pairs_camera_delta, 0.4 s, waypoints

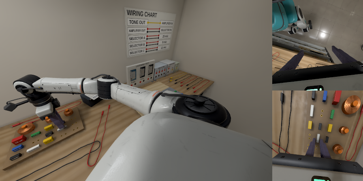R -414 187 501, 0 82 57, -60 -46 65, 20. L -324 347 -122, 0 82 57, -43 51 -74, 128. Base. Head -64 35. Camera 1358, 0 -82 -57

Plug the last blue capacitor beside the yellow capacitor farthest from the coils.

R: position x=+73 y=-41 z=+6 rotation rx=-0.1 ry=+0.1 rz=+0.0 grip=+7 | L: position x=+0 y=+0 z=+0 | base forward=+0 left=+0 turn_left=+0.0 | head pan=+0.1 tilt=+0.0
